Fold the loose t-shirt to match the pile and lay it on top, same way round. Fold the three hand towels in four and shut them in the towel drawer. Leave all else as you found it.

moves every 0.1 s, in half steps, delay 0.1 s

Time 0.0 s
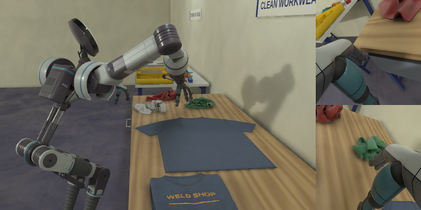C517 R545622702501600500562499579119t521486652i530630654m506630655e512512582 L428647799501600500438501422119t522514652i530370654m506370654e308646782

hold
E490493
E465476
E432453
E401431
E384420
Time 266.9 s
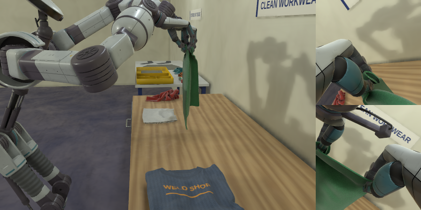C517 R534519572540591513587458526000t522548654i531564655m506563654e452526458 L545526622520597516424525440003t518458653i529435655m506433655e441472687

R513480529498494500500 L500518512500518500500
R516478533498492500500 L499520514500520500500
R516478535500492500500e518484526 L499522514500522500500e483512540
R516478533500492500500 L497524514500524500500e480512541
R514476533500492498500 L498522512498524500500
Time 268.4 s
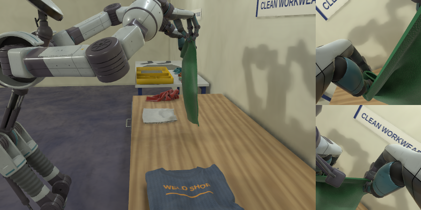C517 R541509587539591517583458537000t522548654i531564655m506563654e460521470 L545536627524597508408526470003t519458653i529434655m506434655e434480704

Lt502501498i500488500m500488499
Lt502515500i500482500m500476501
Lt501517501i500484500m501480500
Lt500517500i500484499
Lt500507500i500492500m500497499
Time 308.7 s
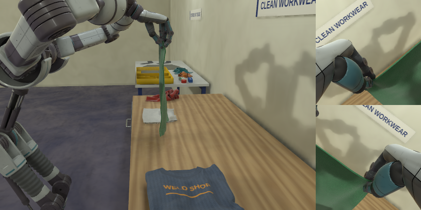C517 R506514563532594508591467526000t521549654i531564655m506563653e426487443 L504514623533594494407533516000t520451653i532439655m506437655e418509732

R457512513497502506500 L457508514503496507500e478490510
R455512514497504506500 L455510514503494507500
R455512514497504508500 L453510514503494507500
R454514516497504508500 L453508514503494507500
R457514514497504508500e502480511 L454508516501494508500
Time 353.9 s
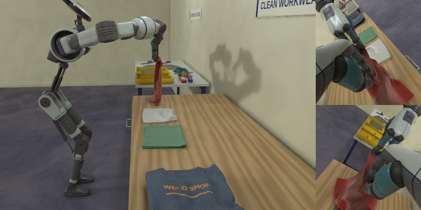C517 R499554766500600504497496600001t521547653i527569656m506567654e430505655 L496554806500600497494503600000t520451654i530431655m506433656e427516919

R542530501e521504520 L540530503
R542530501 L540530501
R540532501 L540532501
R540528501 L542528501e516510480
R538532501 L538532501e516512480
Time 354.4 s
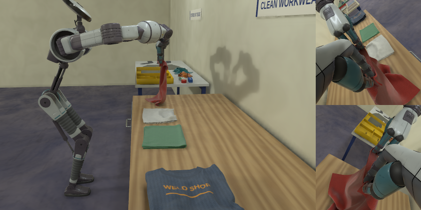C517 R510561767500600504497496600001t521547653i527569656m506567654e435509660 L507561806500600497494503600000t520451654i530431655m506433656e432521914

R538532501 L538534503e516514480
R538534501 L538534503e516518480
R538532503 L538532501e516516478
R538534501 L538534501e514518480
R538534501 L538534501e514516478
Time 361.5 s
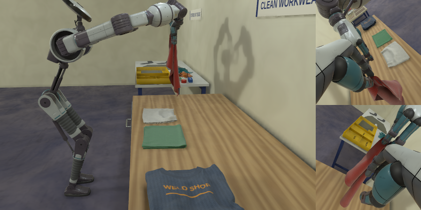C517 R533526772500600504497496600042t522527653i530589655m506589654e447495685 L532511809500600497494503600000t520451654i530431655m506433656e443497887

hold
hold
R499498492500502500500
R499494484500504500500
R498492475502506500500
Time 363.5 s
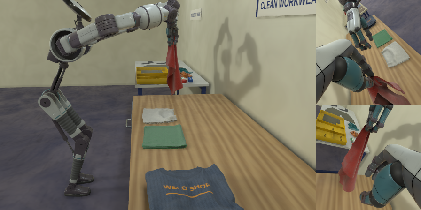C517 R527527753499598517545485588042t522527653i530589655m506589654e429497657 L532511809500600497493503600000t520451654i530431655m506433656e443497887

R493508493509528506500e474494475
R491508492507528505500e470490474
R489508492508526503500e470492474
R489510492508526503500
R491512492509528506500
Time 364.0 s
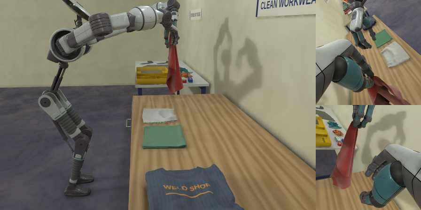C517 R525529751500597525566481573042t522527653i530589655m506589654e421496650 L532511809500600497493503600000t520451654i530431655m506433656e443497887

R491512492509528506500
R491512492507528505500
R489512492507528505500e473488483
R487512494507528505500e472484485
R487512494507526505500e474488485
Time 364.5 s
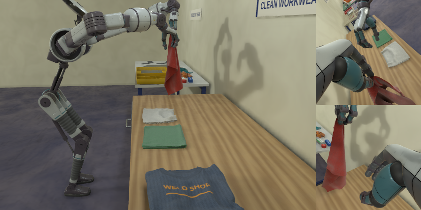C517 R523532750502595532583481553042t522527653i530589655m506589654e414494645 L532511809500600497494503600000t520451654i530431655m506433656e443497887

R489512494508526503500e478500484
R489514492507528505500e483512483
R489514494507528505500e487518483
R491512494507528505500e487518483
R489514494507528505500
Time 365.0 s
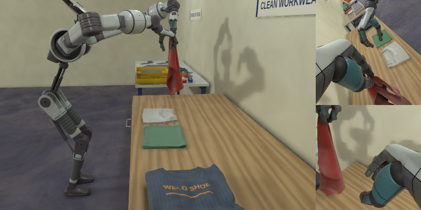C517 R520535748506592538594482529042t522527653i530589655m506589654e409495641 L532511809500600497494503600000t520451654i530431655m506433656e443497887

R489512494507528505500
R489512496507528505500
R488514498507528505500e495510493
R489514496507528505500e497520491
R490514496507526505500
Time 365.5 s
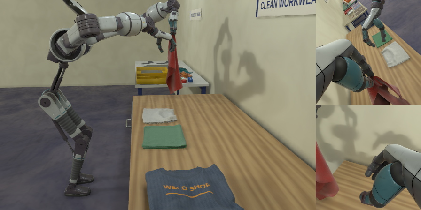C517 R517538747512590542599486503042t522527653i530589655m506589654e406497639 L531511809500600497494503600000t520451654i530431655m506433656e443497887

R490514496507526505500 L500500500
R490512498507528505500
R488512498507528505500
R488512500507528505500
R490512498507528505500
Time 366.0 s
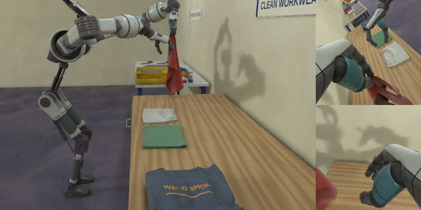C517 R515542746518587545597491478042t522527653i530589655m506589654e406499638 L531511809500600497494503600000t520451654i530431655m506433656e443497887

R490512500507528505500e507492507
R490514500509530506500e508488510
R487514502509528506500
R486518502510524504500
R483522503513518498500
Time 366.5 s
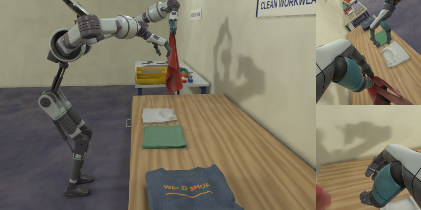C517 R513545746526585547589498454042t522527653i530589655m506589654e408498639 L532511809500600497494503600000t520451654i530431655m506433656e443497887

R479530504518512491500
R475536506520508487500
R472538507523506486500
R474536512525506484500
R475536516525504484500
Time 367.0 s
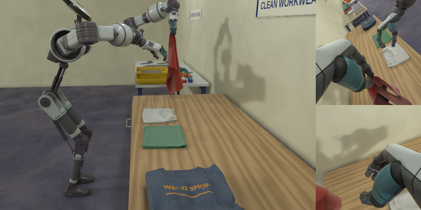C517 R507553748538573557584499445042t522527653i530589655m506589654e405506635 L532511809500600497494503600000t520451654i530431655m506433656e443497887

R477534516523504486500e490538488
R478530519521504485500e497532493
R481528517519506487500
R483526515518504489500
R483526513518504489500
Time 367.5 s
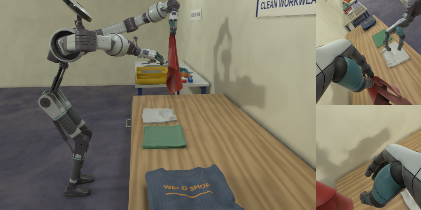C517 R502560753549556567581499441042t522527653i530589655m506589654e403516632 L532511809500600497493503600000t520451654i530431655m506433656e443497887

R485524514516504489500
R488520512514504490500
R490518512512502492500e506536503
R490516510511502494500e504538503
R490514508509502493500e502536500
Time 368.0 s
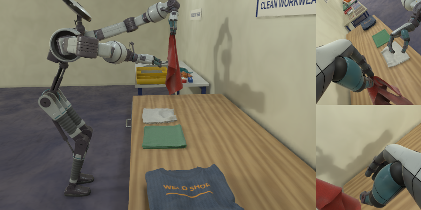C517 R499565757555543571579499439042t522527653i530589655m506589654e404525632 L532511809500600497493503600000t520451654i530431655m506433656e443497887

R491512507509502495500e500530498
R495506505
R500502502502500498500
hold
hold
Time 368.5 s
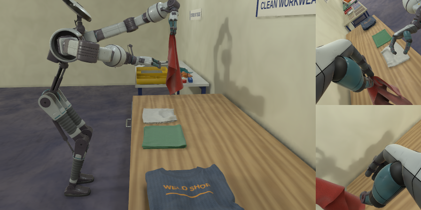C517 R498567758557538573578500438042t522527653i530589655m506589654e405530632 L532511809500600497494503600000t520451654i530431655m506433656e443497887

hold
hold
hold
hold
hold
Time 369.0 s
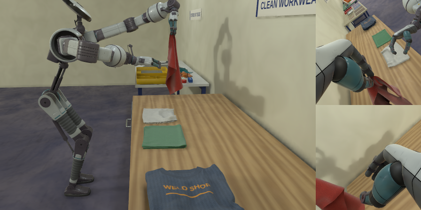C517 R498567758557538573579500438042t522527653i530589655m506589654e405531632 L532511809500600497494503600000t520451654i530431655m506433656e443497887

hold
hold
hold
hold
Rt500501500i500498500m500499500 L500500500500498500500
R502500502500502500500t500505500i500495500m500496500e504510503 L502500500500494500500
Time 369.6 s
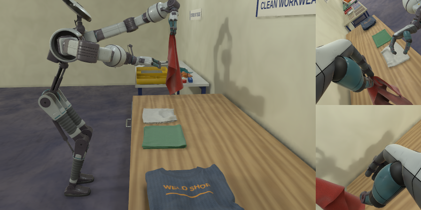C517 R498567758557538573579500438042t522527653i530589655m506589654e405531632 L532511809500600497493503600000t520451654i530431655m506433656e443497887

R503500505e506516503 L502500500500490500500
R503500505500502500500t500502500m500499500e506516503 L500498498498490500500
R503500505500502500500t500509498i500493498m500497499e507514505 L500500498498488500500
R503498507500502500500t500499500i500499500m500501500e507514505 L500496498500486500500
R503498507500502500500t500505499i500497499m500498500e510514510 L500498498500484500500
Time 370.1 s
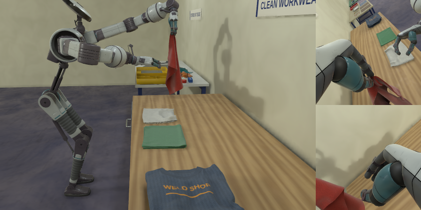C517 R499566759558538572577500437028t522535652i530581654m506585654e406534633 L532511809500600496484504599000t519451654i530431655m506433656e442497889

R503500507500504500500t500497501i500504501m500500501e511514506 L502500498500484498500
R505500509e513514508 L502502500500482498500
R506498511500504500500e515516509 L502500500500480500500
R507498509e514518511 L502500498500478500500e487486518
R507498509500504500500e514518511 L502500498500478500500
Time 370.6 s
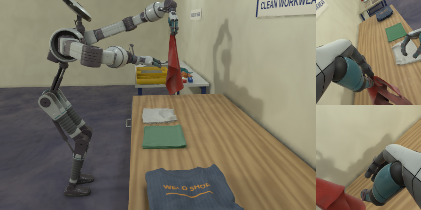C517 R500566761560538570576500435032t522532653i530584655m506585655e409537635 L532511809501600497469503595000t519451654i530432655m506433656e439495893

R507498509500504500500e516516513 L500498498498478500500
R506496511500504500500e516516513 L501498496498478498500
R506498511498504500500e516518513 L504500499500476498500
R507498509498504500500e516520515 L502498498500476500500
R507500509500504500500e516520515 L502498498500478500500
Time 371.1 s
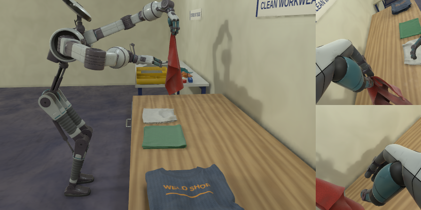C517 R502566763563539568574500432032t522532653i530584655m506585655e413542638 L533511808502600497450503586000t519451654i530432655m506433656e436491897

R507500509500504500500e516518515 L502500498500478500500
R507498509500504500500e514522515 L502498498500478498500
R506498511500504500500e516522515 L502500498500476498500
R506498511500504500500e516520515 L500500498500476500500
R507496509500504500500e515520519 L502498498500476500500
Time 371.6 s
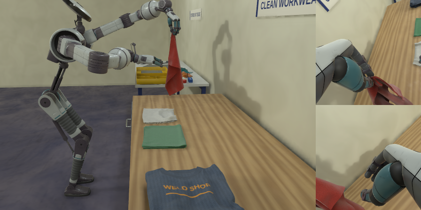C517 R504565766565539565571500430032t522532653i530584655m506585655e416547641 L534511808502600498433503574000t519451654i530432655m506433656e433487899

R507498509500504500500e513522517 L503496496500478498500
R507500509500504500500e513522517 L503500496500478498500
R507500509500504500500 L502500498500478498500
R506498511500504500500 L502498498500476500500
R506496511500504500500 L502500498500476500500
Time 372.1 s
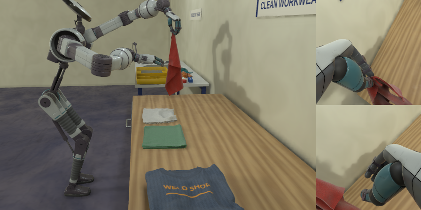C517 R506565768567539563569500427032t522532653i530584655m506585655e420552645 L534511807503600498419503559000t519451654i530432655m506433656e431483899

R507496509500506500500e515518519 L502500498500478500500
R507498509e511528518 L500498498500478498500
R506500511500504500500e513528519 L501498496500478498500
R507498509500504500500 L503500496500476500500
R506498511500504500500 L503498496500476500500e494476487
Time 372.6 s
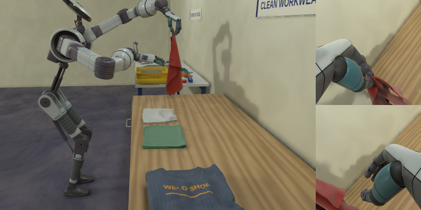C517 R507564771569540561566501425032t522532653i530584655m506585655e424556650 L535511807503600498409504541000t519451654i530432655m506433656e429478898

R507498509500504500500e513512519 L502500498500478500500
R506498511500504500500e513522520 L502498498500478498500
R506500511498504500500e512526522 L502500498502476498500
R507498509498504500500e510524522 L502498498502476498500
R507498509500506500500 L503498496500478500500
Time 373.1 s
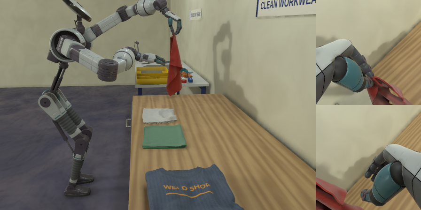C517 R509564773571540558563500423032t522532653i530584655m506585655e427560654 L536511806504600499402504521000t518451654i530432655m506433656e428473894

R507498509 L503500496500478500500
R506498511500504500500 L502500498500476500500
R507498509500504500500 L502500498502476500500
R506498511500504500500 L501500496502478500500e498478475
R507498509500504500500 L503498496500478498500
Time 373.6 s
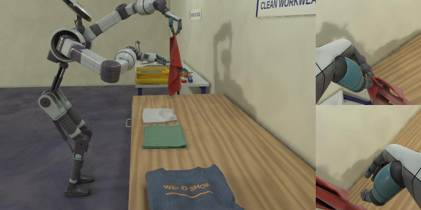C517 R511563776573540555560500420032t522532653i530584655m506585655e430563659 L536511806503600500400503501000t518451654i530432655m506433656e428468890

R507498509500504500500 L502498498500478498500
R505500509500504500500 L502500498502478500500
R505498509500504500500 L502500498502480500500
R505498507 L502500498500482500500
R505498507500502500500 L500500498500484500500
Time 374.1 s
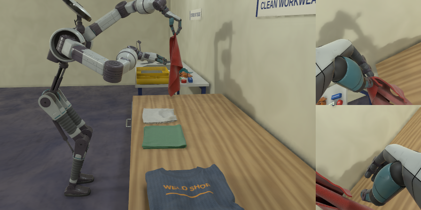C517 R512563778575540553557500418032t522532653i530584655m506585655e433564663 L537511805503600501402503482000t518451654i530432655m506433656e428464884

R505498507498504500500 L500498498502486500500
R503498507 L500498498502488500500e499488480
R503500505 L500498498500488500500
R503500505 L500500498500490498500
R502498502500502500500 L502500498500492498500
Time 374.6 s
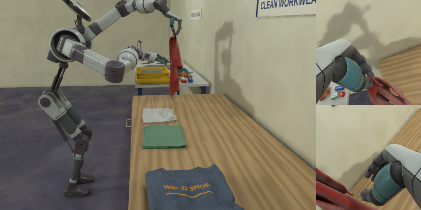C517 R514563779576541551556500417032t522532653i530584655m506585655e435564666 L537511805503600501405503470000t518451654i530432654m506433656e428462879

R502500502 L502500500
R500500502
hold
hold
hold
hold
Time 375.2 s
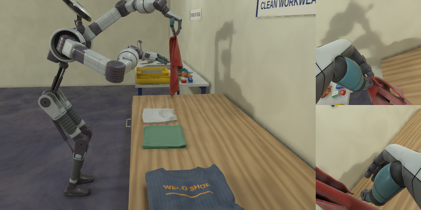C517 R514563780576541550555500417032t522532653i530584655m506585655e436565667 L538511805504600501405504468000t518451654i530432654m506433656e429462878

hold
hold
hold
hold
hold
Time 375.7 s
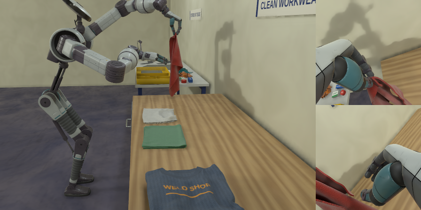C517 R514563780576541550555500417032t522532653i530584655m506585655e436565667 L538511805504600501405504468000t518451654i530432654m506433656e429462878

hold
hold
hold
hold
hold
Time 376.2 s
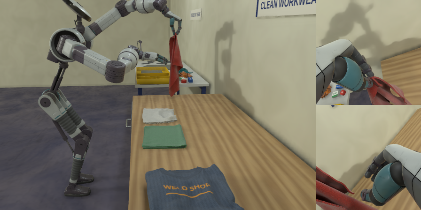C517 R514563779576541550555500417032t522532653i530584655m506585655e436565667 L537511805504600501405504468000t518451654i530432654m506433656e429462878

hold
hold
hold
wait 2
R506502503e504494501
R513504508
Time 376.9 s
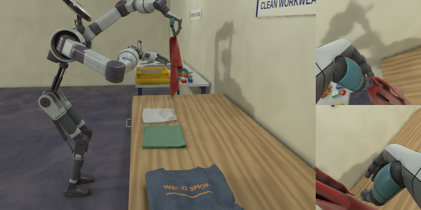C517 R514563780576541550555500417032t522532653i530584655m506585655e436565667 L537511805504600501405504468000t518451654i530432654m506433656e429462878

R520506514
R526508517
R529508517e508520522
R529508519e505534527
R529508519e505530527
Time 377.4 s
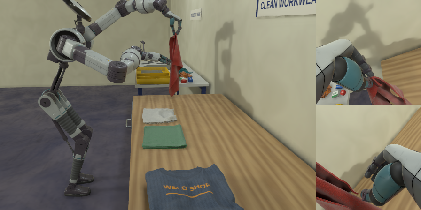C517 R520565783576541550555500417032t522532653i530584655m506585655e439566671 L538511805504600501405504468000t518451654i530432654m506433656e429462878

R529506519e510516524
R527506521e512506522
R527508521e512504522
R528504523e512502524
R529506521e512502522
